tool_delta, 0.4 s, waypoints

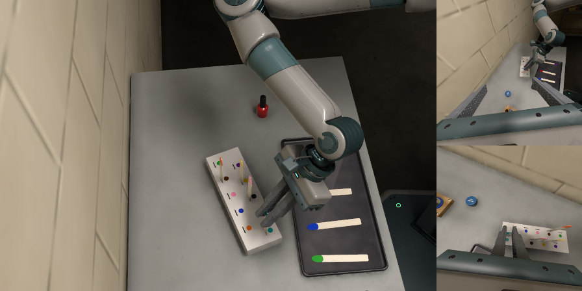R 63 1027 477, -49 85 -20, -37 0 93, 15. L 138 768 182, -49 62 62, 81 5 59, 128. Camera 1144, -3 84 54, 100 4 0

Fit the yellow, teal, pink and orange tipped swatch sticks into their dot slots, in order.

R499501501500500500515 L500500500500500500500
